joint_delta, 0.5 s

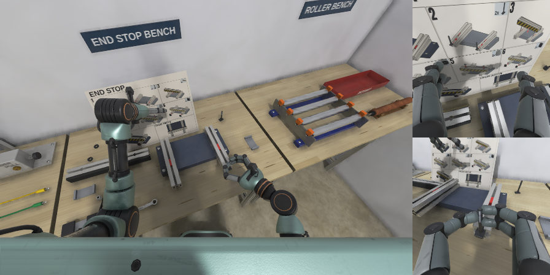R joints -34 -3 129 59 -46 21, 407 -88 958, 74 61 -28, 64 -77 4, 2, tips 0 -12 129, 12 7 130, -12 7 130. L joints 15 3 120 1 -91 96, 590 251 1043, 69 2 -72, 8 -100 4, 126, tips 0 75 145, 12 -74 147, -12 -74 147. Torso joints 762. Base. Head 0 54. Camera 125 0 1513, 58 0 -81, 0 -100 0

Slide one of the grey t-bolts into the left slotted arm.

R583691499515559689498t500510495i500493497m500493496 L500501499501501501500 B500500500
